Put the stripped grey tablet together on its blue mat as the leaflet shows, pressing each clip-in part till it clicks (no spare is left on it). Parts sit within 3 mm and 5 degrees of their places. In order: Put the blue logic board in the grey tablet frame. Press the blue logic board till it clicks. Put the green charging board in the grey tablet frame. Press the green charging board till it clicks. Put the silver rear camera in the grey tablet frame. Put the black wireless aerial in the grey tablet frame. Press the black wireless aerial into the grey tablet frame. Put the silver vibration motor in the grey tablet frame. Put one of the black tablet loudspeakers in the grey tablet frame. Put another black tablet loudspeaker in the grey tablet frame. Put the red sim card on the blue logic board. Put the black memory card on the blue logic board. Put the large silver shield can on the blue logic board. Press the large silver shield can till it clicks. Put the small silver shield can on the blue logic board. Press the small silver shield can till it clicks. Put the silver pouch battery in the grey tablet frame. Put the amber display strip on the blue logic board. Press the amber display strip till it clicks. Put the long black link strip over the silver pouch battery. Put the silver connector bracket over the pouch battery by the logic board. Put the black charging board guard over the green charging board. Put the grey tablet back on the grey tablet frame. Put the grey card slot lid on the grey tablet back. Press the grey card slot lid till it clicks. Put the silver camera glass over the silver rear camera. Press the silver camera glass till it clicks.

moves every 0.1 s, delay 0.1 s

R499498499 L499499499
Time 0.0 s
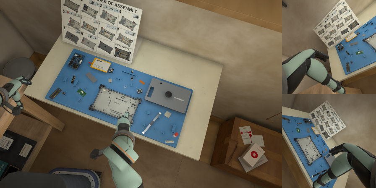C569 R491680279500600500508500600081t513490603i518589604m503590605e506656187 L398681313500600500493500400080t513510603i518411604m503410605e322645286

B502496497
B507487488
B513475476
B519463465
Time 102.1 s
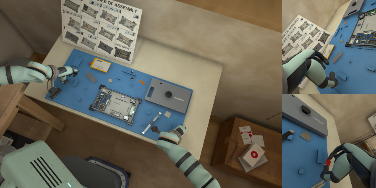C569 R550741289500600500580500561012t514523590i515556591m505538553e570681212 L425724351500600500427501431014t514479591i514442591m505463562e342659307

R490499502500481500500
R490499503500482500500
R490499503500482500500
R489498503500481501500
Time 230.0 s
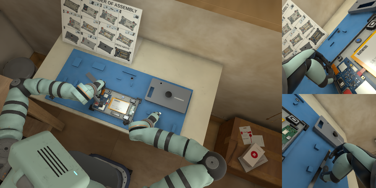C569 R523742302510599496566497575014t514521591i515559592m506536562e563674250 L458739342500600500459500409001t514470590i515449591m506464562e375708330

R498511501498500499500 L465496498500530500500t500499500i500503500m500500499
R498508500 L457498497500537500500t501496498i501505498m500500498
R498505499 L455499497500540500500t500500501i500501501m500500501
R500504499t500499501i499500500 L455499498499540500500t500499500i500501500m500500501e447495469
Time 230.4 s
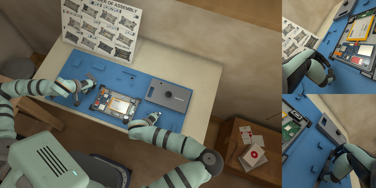C569 R522745302511599494566497575013t513522589i515559592m506536562e563676251 L441739341499600500419500442000t515468589i516453590m505464561e349707321

Rt502501502i500497500 L455499499499540500500t500497499i500503499m500500499
Rt501503502i500495500 L456499499499541499500t500501501i500499501m500500501
Rt502503502i501495500 L456498499499540499500t500501501
R501500500i500499500 L456499498500540500500
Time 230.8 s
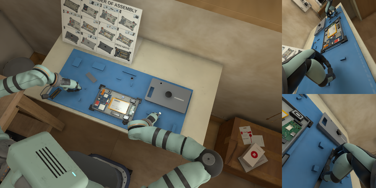C569 R522745302510599494566498575010t513523589i514555592m506536562e563676251 L421738341500600501400500499000t515469590i516452591m505464562e334703310

R501497500 L457499498500540501500
R501494499t501502501 L459499498499538501500
R501492499t501502501i500501500 L463499497499534501500
Rt500503501 L475503497499523501500
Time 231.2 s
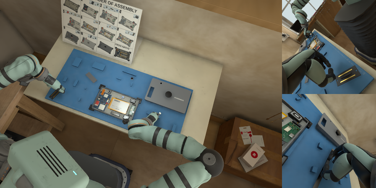C569 R523744302510599494566498575008t514526590i514555592m506536562e563675251 L405739341501600501412500547000t515469590i516451592m505464563e331701307

R500497498t500503500 L488507497499511501500
L495505498499504501500
hold
Rt500501500
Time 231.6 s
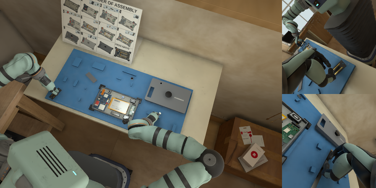C569 R523743302510599494566497575005t515528590i514556592m506536562e563674251 L400741341500600500421500561000t515469590i516451592m505464563e331701307

hold
Rt500501500
Rt500502500
hold
R501499498t500502500
hold
Rt500502500
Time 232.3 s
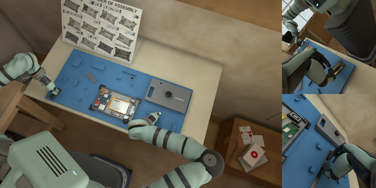C569 R523743302510599494566498575002t515532591i514556592m506536562e563674251 L400741340500600500421500561000t515469590i516451592m505464563e331701307

hold
Rt500502500
hold
Rt500502500
Rt500499500i500498500
R501497498t499487501i499502500
R503494497t499486501
R503493496
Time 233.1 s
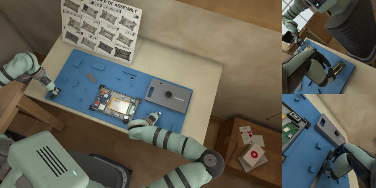C569 R523743302510599494566498575007t514527591i514556592m506536562e563674250 L400741341500600500421500561000t515469590i516451592m505464563e331701307

Rt500496499i500501499
hold
hold
R500500500i500501500
